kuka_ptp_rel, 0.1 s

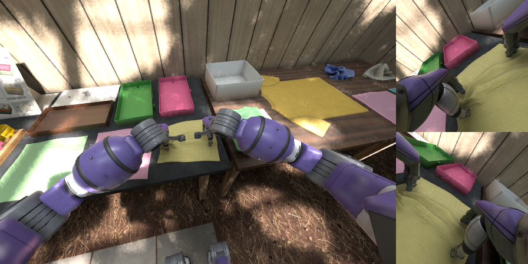R joints 61 39 -52 116 19 -81 57, 503 -131 16, 1 0 -100, 100 -1 1, 68, tips 14 7 125, 20 89 128, 4 89 125, -12 94 121. L joints 68 28 -61 111 15 -87 63, 503 49 16, 1 0 -100, -100 1 -1, 44, tips 14 -22 126, 20 -74 127, 3 -90 126, -13 -95 121. Torso joints 408. Base. Camera 166 -16 483, 62 -13 -78, -21 -98 0

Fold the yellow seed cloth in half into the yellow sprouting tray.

R: PTP_REL {A1 -0.06, A2 0.06, A3 0.00, A4 0.24, A5 -0.08, A6 -0.12, A7 0.10}
R: GRIP(66.6)
R: SET_thumb({thumb_x 0.0, thumb_y -2.3, thumb_z 0.8})
R: SET_index({index_x 0.0, index_y 1.0, index_z 0.0})
R: SET_ring({ring_x 0.0, ring_y -1.5, ring_z 0.0})
L: PTP_REL {A1 -0.06, A2 0.08, A3 0.00, A4 0.25, A5 -0.07, A6 -0.11, A7 0.08}
L: GRIP(18.2)
L: SET_thumb({thumb_x -0.3, thumb_y -4.0, thumb_z -0.5})
L: SET_index({index_x 0.2, index_y 9.0, index_z -1.3})
L: SET_middle({middle_x 0.5, middle_y 11.3, middle_z -1.0})
L: SET_ring({ring_x 0.0, ring_y 5.5, ring_z 0.0})
